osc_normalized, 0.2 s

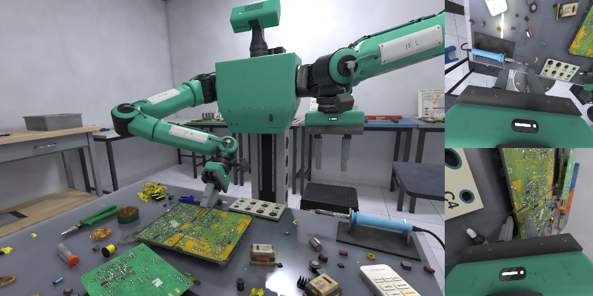R 502 -29 32, 76 0 -65, 65 1 76, 26. L 472 291 176, -1 1 -100, 0 -100 -1, 40. Base. Camera 1018 289 333, -88 -43 -21, -43 90 -5

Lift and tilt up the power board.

[0.012, 0.000, -0.007, 0.000, 0.000, 0.000, 0.54, 0.000, 0.000, 0.000, 0.000, 0.000, 0.000, 0.27, 0.000, 0.000, 0.000]
